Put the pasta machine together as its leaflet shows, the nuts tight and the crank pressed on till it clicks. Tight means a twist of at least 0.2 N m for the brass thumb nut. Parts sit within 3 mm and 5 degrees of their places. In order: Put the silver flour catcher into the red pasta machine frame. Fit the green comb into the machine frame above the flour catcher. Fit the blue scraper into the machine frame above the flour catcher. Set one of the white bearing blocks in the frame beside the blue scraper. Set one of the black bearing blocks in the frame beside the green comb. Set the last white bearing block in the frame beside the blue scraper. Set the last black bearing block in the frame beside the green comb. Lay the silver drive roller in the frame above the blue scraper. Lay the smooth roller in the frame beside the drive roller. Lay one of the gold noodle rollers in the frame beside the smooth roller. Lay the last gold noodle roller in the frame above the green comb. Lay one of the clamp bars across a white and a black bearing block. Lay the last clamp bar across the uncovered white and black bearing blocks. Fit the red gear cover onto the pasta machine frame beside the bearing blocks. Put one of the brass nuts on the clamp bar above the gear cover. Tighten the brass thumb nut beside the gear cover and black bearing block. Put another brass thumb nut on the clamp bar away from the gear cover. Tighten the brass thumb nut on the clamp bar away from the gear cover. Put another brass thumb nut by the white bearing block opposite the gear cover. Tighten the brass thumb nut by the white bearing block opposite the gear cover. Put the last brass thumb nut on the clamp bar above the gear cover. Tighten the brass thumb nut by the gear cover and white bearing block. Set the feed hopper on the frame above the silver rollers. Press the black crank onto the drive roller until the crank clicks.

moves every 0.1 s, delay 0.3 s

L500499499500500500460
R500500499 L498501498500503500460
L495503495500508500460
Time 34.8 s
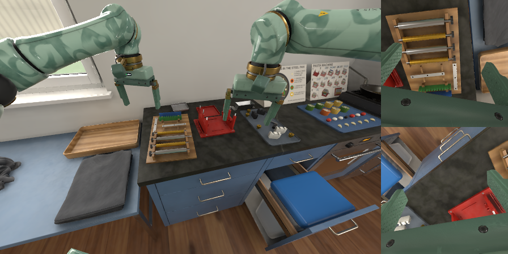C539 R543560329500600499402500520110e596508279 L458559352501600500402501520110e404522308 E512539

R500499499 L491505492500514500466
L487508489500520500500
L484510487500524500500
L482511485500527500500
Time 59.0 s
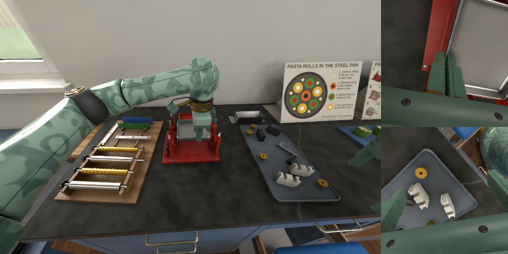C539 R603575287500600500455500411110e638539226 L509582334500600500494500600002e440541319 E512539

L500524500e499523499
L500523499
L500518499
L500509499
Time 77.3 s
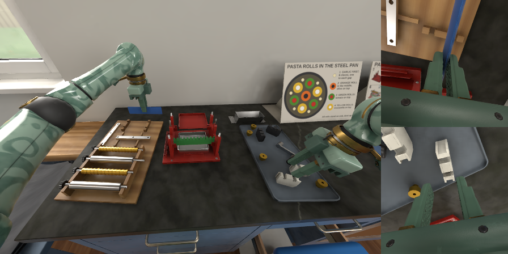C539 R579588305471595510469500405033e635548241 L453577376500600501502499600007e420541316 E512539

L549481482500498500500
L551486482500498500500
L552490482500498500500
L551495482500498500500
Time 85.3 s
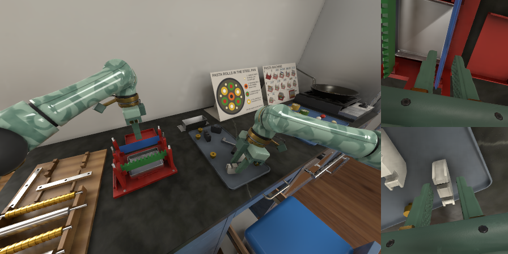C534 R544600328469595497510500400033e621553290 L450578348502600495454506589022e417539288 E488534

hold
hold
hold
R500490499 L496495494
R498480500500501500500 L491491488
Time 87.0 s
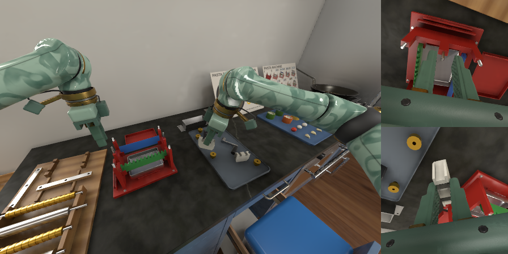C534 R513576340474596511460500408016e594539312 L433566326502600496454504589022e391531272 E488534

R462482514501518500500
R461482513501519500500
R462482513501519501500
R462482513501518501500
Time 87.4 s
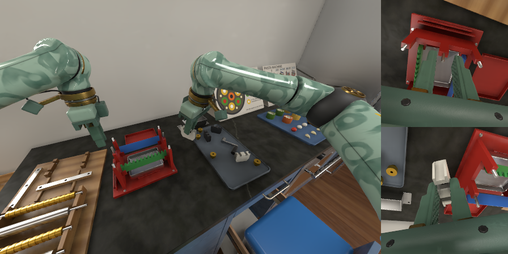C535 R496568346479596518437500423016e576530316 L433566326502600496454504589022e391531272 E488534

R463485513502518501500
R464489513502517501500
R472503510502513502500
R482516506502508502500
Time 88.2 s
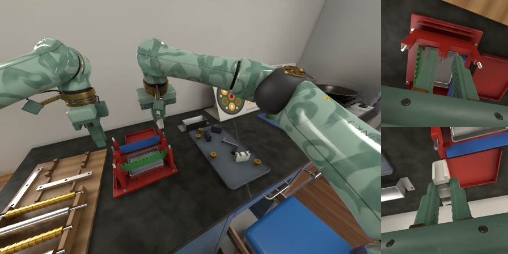C535 R472566355487595528411501455016e546523315 L433566326502600496454504589022e391531272 E488534

R501500499
R501500499
hold
hold
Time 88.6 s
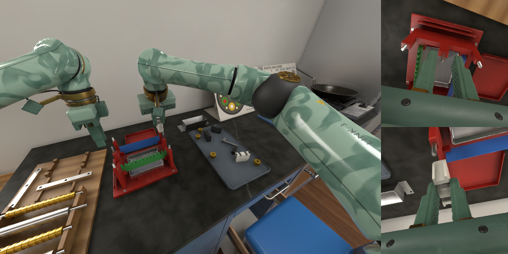C534 R471569355487595528411501455016e546525315 L433566326502600496454504589022e391531272 E488534

hold
R501500499
R503501498
R504502497500500501500
R503503497
R501505498
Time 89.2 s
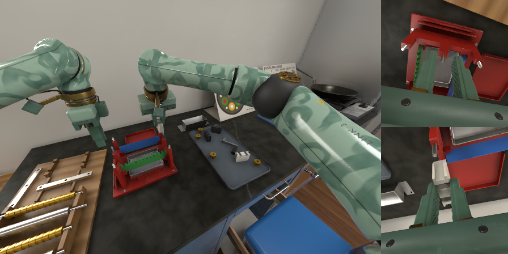C535 R472569354487595528411501455016e547525315 L433566326502600496454504589022e391531272 E488534

R500505500
R500505500
R500505499
R501506499
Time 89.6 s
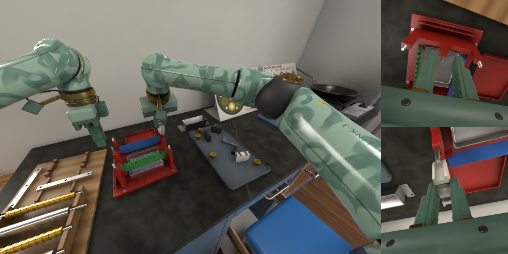C535 R473571354486595527411500455016e549526316 L433566326502600496454504589022e391531272 E488534

R501505500
R500505500
R500505499
R500505499
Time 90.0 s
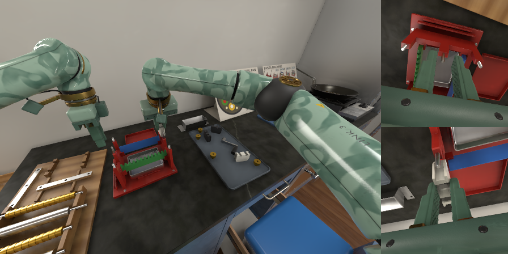C534 R473574354486595527411500455016e549528316 L433566326502600496454504589022e391531272 E488534

R500507499
R500499499
hold
hold
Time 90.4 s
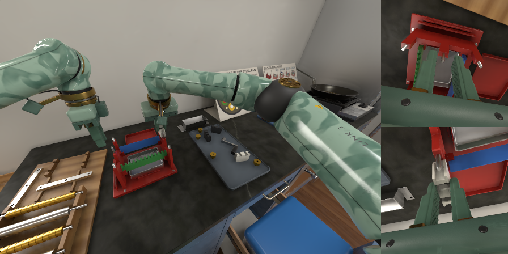C534 R473575354485595528411500455016e549529317 L433566326502600497454504589022e391531272 E488534

hold
hold
hold
hold
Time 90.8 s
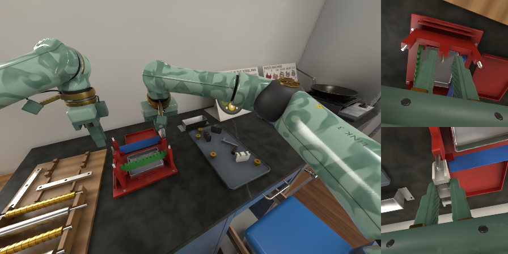C535 R473574354486595527411500455016e549528316 L433566326502600496454504589022e391531272 E488534

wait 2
R501500499
hold
R500500499499500499500
R499500499
R500501499
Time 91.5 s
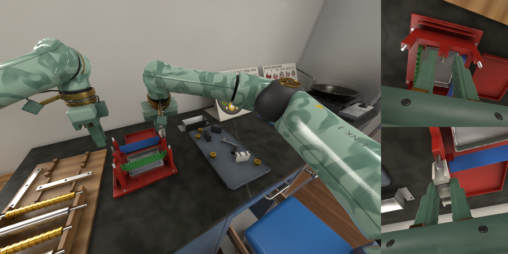C535 R473574354486595527411500455016e549528316 L433566326502600496454504589022e391531272 E488534

R500502499
R500504499
R500507499
R500508499
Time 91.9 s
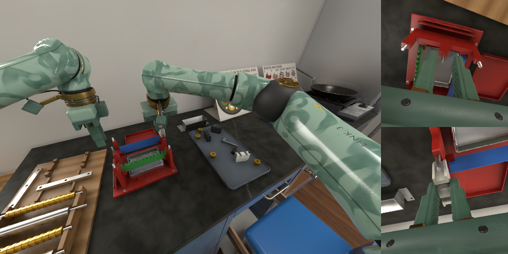C534 R473575354486595527411500455016e548528316 L433566326502600496454504589022e391531272 E488534

R501505499
R501505499
R501505499
R500505499500500500500
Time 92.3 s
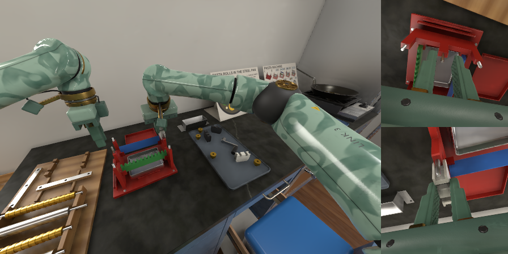C535 R473578354486595527411500455016e549530317 L433566326502600496454504589022e391531272 E488534

R500505499
R500505499
R501505499
R501505499
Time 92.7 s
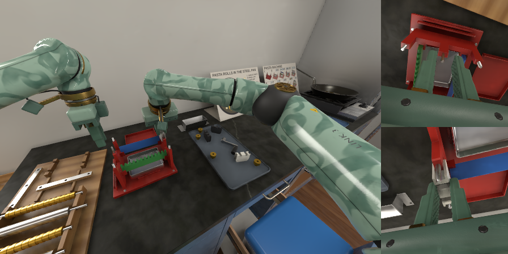C535 R473580354486595527411500455016e549531317 L433566326502600496454504589022e391531272 E488534

R500506499
R500505499
R500503499
hold
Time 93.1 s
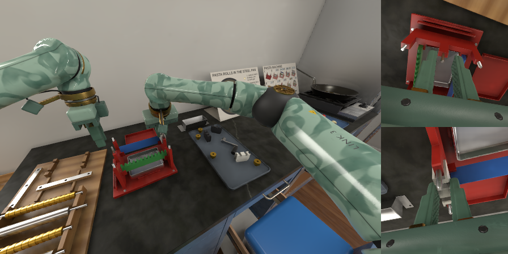C535 R473582354486595527411500455016e549532317 L433566326502600496454504589022e391531272 E488534

hold
R500499500
hold
hold
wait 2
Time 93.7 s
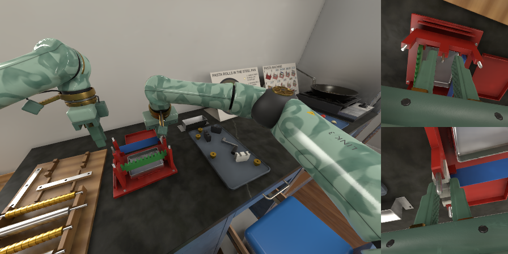C534 R472583354486595527411500455016e549533317 L433566326502600496454504589022e391531272 E488534

R501500499500500500515
R501500499500500500512
hold
R500499499
R500495499
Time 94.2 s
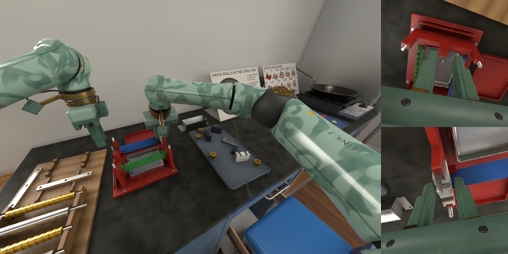C535 R473583354486595527411500455028e549533317 L433566326502600496454504589022e391531272 E488534

R500487499
R502476500500500500505
R504465502500499500500
R515470508500495500500
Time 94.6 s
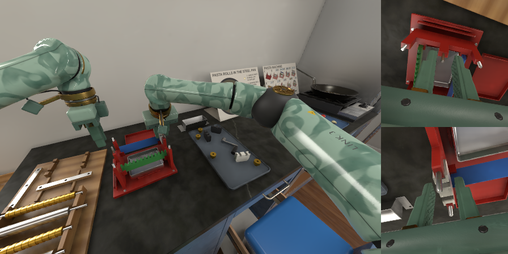C535 R473580354486595527411500455028e549531317 L433566326502600496454504589022e391531272 E488534

R531488516500490500500
R543506523500487500500
R546513525500487500500
R545515524500487500500
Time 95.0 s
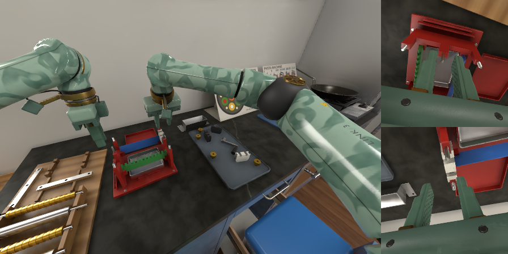C534 R479571358484595526415500448033e555528317 L433566326502600497454504589022e392531272 E488534

R544515524500487500500
R545515525500486499500
R545515525500486500500
R545515524501486500500
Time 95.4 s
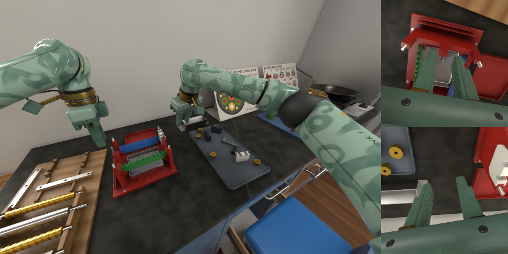C534 R498577368479595522426499432033e570536318 L433566326502600496454504589022e391531272 E488534

R545515524501487500500
R545515524501487500500
R545515523500486500500
R543514522501487499500
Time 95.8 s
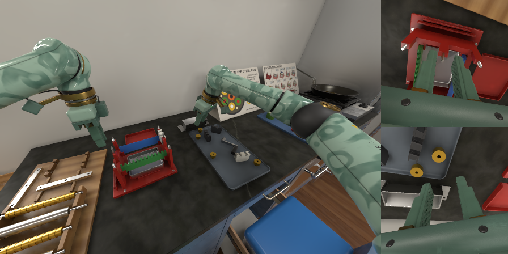C535 R517583379475595518441500419033e579543317 L433566326502600496454504589022e391531272 E488534

R536512519501489500500
R528509515501491500500
R520506511501494499500
R511503506501497499500
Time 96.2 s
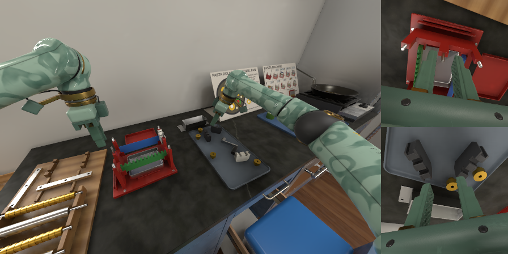C535 R536590389471595512459499409033e581547316 L433566326502600496454504589022e391531272 E488534

R504501502
hold
R500499500500500500500
hold
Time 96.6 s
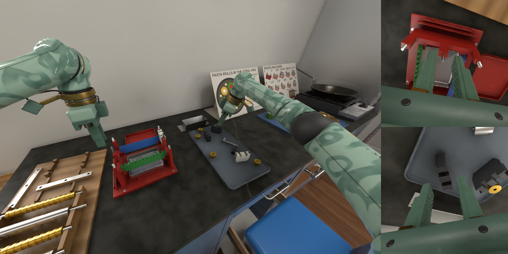C535 R540591391471595511463500407033e580548317 L433566326502600496454504589022e391531272 E488534

R499499499
hold
hold
hold
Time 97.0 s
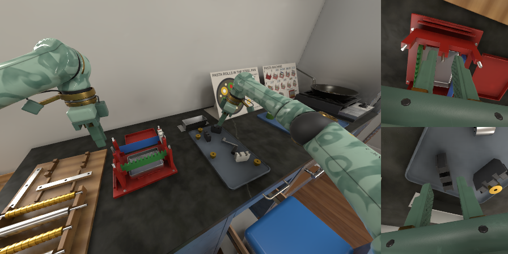C535 R540591391471595511463500407033e579548317 L433566326502600496454504589022e391531272 E488534

R500505500
R501511500
R500516499
R500518499500499500500
R500515500
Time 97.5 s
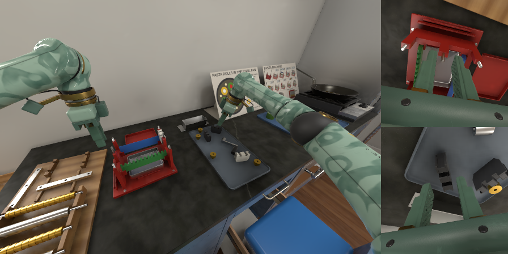C534 R540593391471595511463500407033e579549317 L433566326502600496454504589022e391531272 E488534

R500511500
R500505499
hold
hold
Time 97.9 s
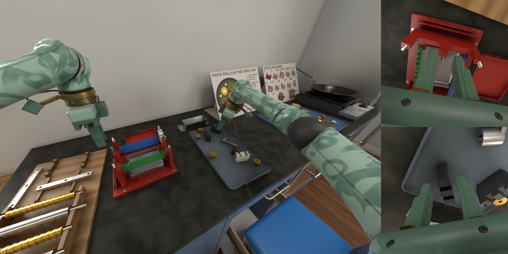C535 R540600391471595511464500407033e579552317 L433566326502600496454504589022e391531272 E488534

R501499500500500500467
hold
hold
hold
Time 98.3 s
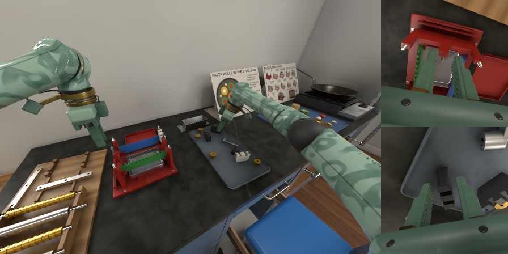C534 R540601391471595511464500407033e579552316 L433566326502600496454504589022e391531272 E488534

hold
hold
R499490499
R498480498500501500500
R494470493500502500500e507484499
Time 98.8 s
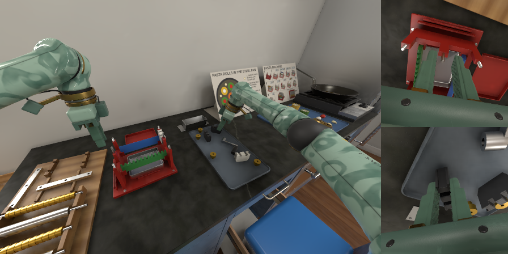C535 R540601391471595511464500407016e579552317 L433566326502600496454504589022e391531272 E488534

R487466486500505500500
R477468477500508500500
R469475470499511500500
R464480466499512500500
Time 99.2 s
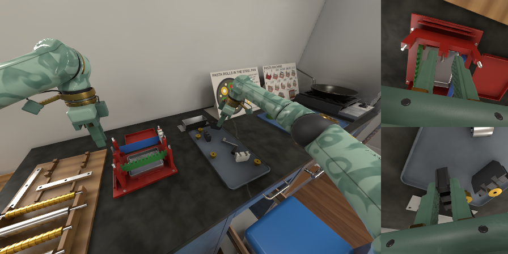C535 R537590389472595512460500408016e582547316 L433566326502600496454504589022e391531272 E488534

R463481464499513500500
R462481464499513500500
R462480464499513500500
R463481464499513501500
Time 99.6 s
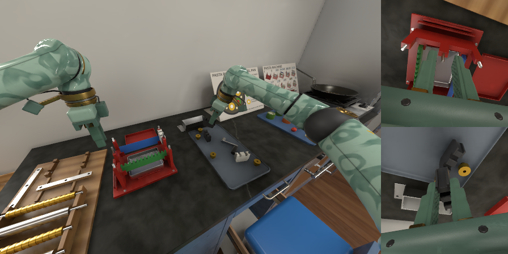C535 R523581376475595517445501416016e586543315 L433567326502600496454504589022e391531272 E488534

R463482465500513501500
R463481464500513500500
R463481464499512500500
R463481464499512500500
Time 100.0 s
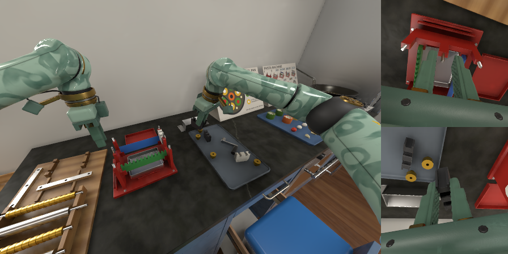C535 R508573361478595522430500429016e582535316 L433566326502600496454504589022e391531272 E488534

R463481465500513501500
R464482465500513501500
R467485467500512501500
R476500476500508500500
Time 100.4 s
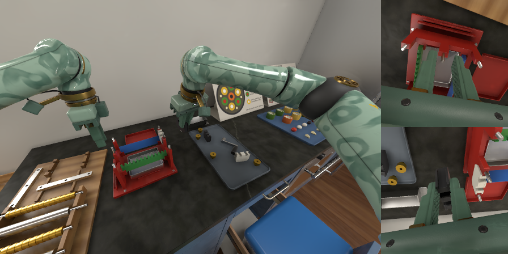C535 R492565347483595525418500443016e571524316 L433567326502600496454504589022e391531272 E488534

R486515486500505500500
R494521495
R499516499
R501508499
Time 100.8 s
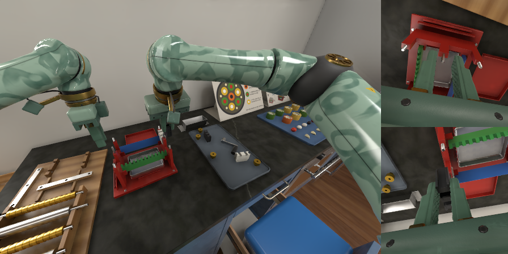C534 R482565336486595527411501454016e561518315 L433566326502600496454504589022e391531272 E488534

hold
R500500499
R500500500
hold
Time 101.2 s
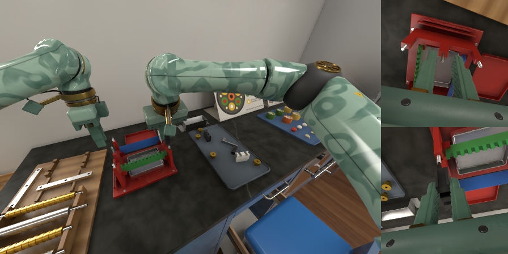C534 R481570336486595528411500455016e561520315 L433566326502600496454504589022e391531272 E488534

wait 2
R500500499
R501503499
R501505499
R501505500
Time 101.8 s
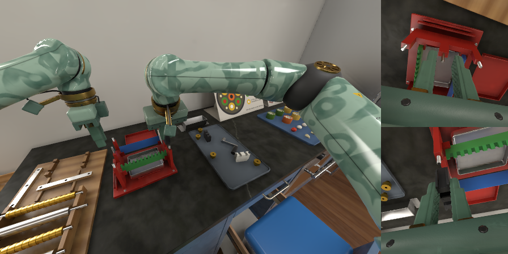C534 R481570336486595527411500455016e561521315 L433566326502600496454504589022e391531272 E488534

R501505500
R501505500
R501505499
R500505499
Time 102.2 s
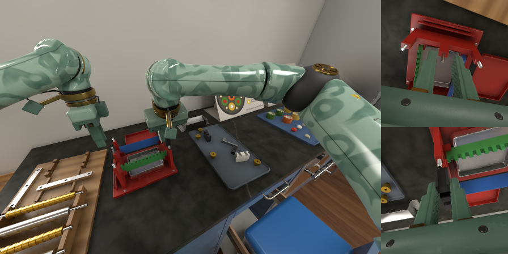C535 R482572336486595527411500455016e562522316 L433566326502600496454504589022e391531272 E488534

R500505499
R500505499
R500506499
R500505499
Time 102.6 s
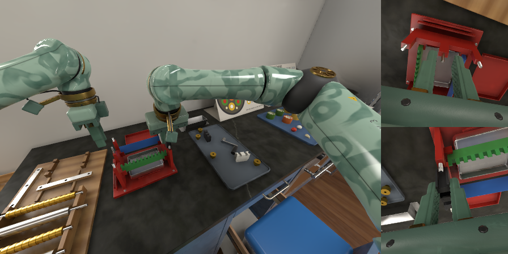C535 R482575336486595528411500455016e562523316 L433566326502600496454504589022e391531272 E488534

R500505499
R501505499
R501505500
R500505500
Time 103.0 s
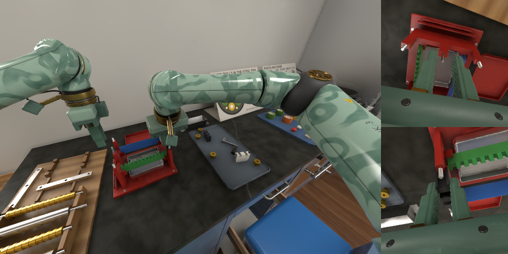C535 R482577336486595528411500455016e562525316 L433566326502600496454504589022e391531272 E488534

R500505499
R500506499
R500505500
R500505500
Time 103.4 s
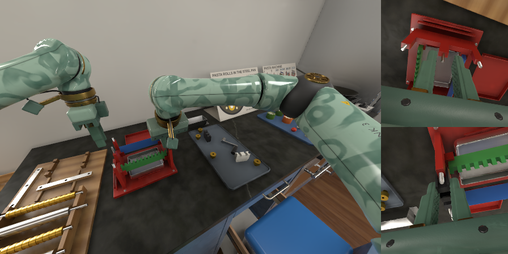C535 R482580336486595527411500455016e562526317 L433566326502600496454504589022e391531272 E488534

R501505499
R501505499
R500504499
hold
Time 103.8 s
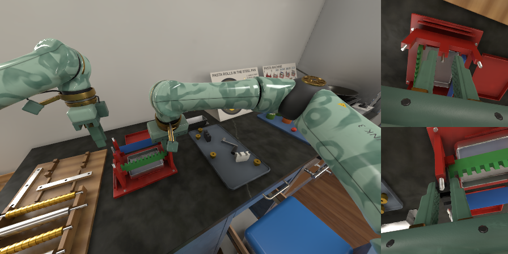C535 R482582336486595527411500455016e562528317 L433566326502600496454504589022e391531272 E488534

hold
R500499500500500500500
hold
hold
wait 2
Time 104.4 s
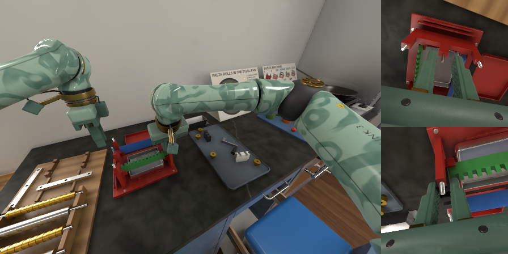C534 R482583336486595528411500455016e562528317 L433566326502600496454504589022e391531272 E488534

R500500499500500500514
R500500499500500500512
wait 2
R500495499
R501487499
